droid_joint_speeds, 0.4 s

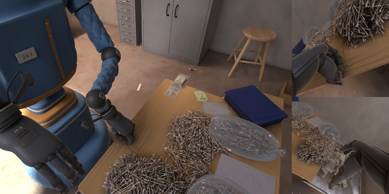R joints 72 59 -53 127 50 -87 58, 549 -261 261, 0 0 -100, 100 0 0, 96, tips 17 -13 122, 29 106 123, 6 107 125, -18 107 121. L joints 45 5 -66 88 -6 -86 75, 535 -13 -1, 0 0 -100, -98 -18 0, 0, tips 17 -37 107, 25 -54 109, 6 -44 75, -13 -40 66. Torso joints 181. Camera 821 -329 656, -36 62 -70, 87 50 0

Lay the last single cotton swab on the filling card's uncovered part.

[0.00, 0.00, 0.00, 0.00, 0.00, 0.00, 0.00, 0.00, 0.000, 0.000, 0.000, 0.000, 0.000, 0.000, 0.000, 0.000, 0.000, 0.000, 0.000, 0.000, 0.00, 0.00, 0.00, 0.01, 0.00, -0.01, -0.01, 1.00, 0.000, -0.010, 0.000, 0.002, 0.002, 0.000, 0.000, 0.000, 0.000, 0.000, 0.000, 0.000, 0.000]
